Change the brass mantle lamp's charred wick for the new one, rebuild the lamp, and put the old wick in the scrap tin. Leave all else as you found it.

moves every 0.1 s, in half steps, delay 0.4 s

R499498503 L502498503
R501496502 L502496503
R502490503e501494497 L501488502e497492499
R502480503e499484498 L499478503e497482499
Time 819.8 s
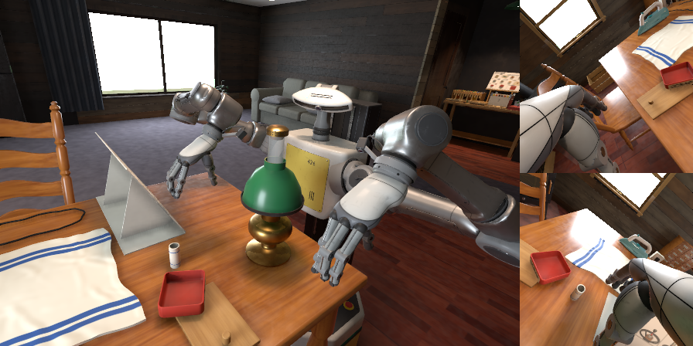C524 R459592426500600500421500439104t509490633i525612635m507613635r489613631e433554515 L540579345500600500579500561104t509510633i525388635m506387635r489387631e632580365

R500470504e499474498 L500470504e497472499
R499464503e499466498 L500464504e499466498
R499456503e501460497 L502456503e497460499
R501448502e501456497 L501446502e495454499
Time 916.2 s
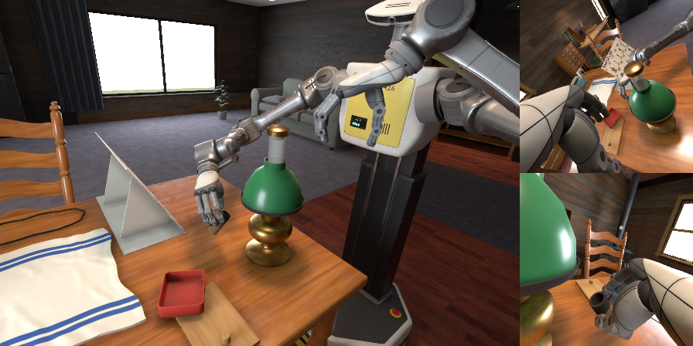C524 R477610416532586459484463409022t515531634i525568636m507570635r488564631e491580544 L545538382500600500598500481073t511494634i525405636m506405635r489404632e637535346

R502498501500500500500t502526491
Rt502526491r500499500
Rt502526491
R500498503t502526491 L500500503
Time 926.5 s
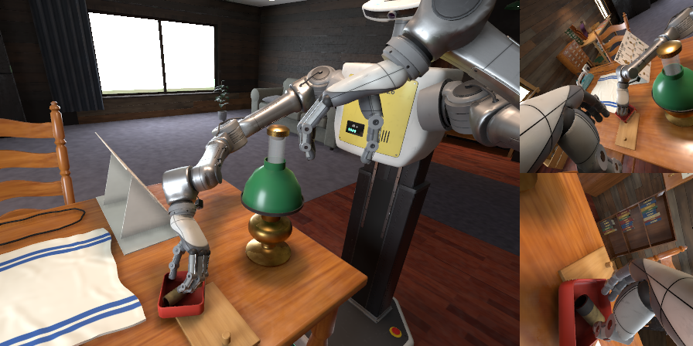C524 R460625374468587461577500436047t514520634i525584635m506581635r488582631e477572491 L534538359500600500598500481073t511494634i525405636m506405635r489404632e626535323

R513458517
R509476511
R505488506
hold
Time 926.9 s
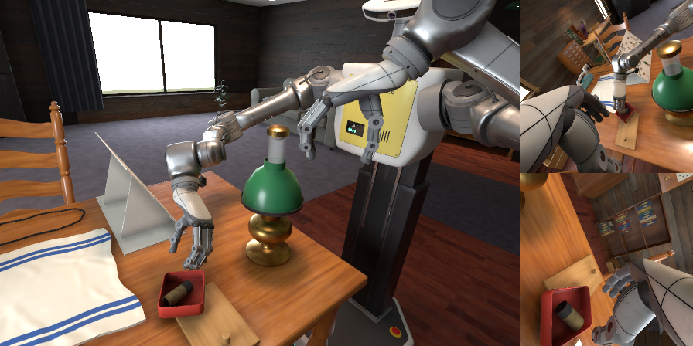C524 R462609377468587461577500436060t512513634i525589635m506589635r488589631e473565496 L534538359500600500598500481073t511494634i525405636m506405635r489404632e626535323

hold
hold
hold
hold
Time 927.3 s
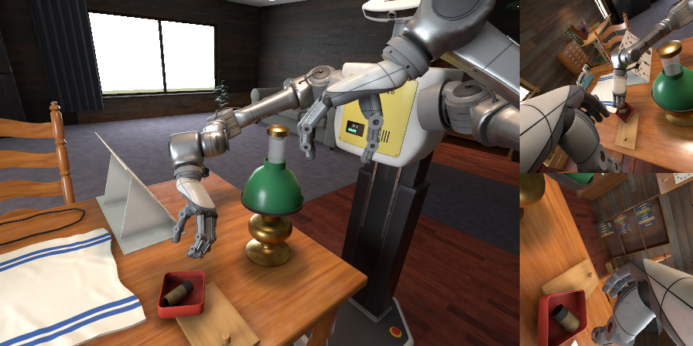C524 R464604379468587461577500436060t512513634i525589635m506589635r488589631e472563499 L534538359500600500598500481073t511494634i525405636m506405635r489404632e626535323

hold
hold
hold
hold
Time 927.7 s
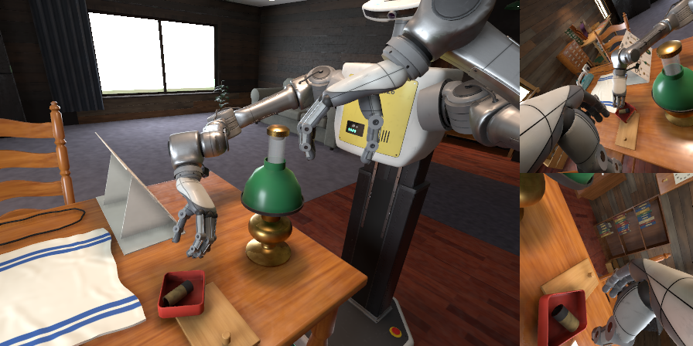C524 R464604379469587461577499436060t512513634i525589635m506589635r488589631e472563499 L534538359500600500598500481073t511494634i525405636m506405635r489404632e626535323

hold
hold
hold
hold
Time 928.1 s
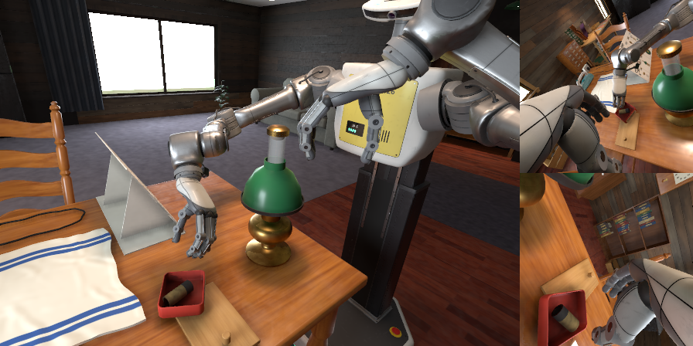C524 R464604379469587461577499436060t512513634i525589635m506589635r488589631e472563499 L534538359500600500598500481073t511494634i525405636m506405635r489404632e626535323

done
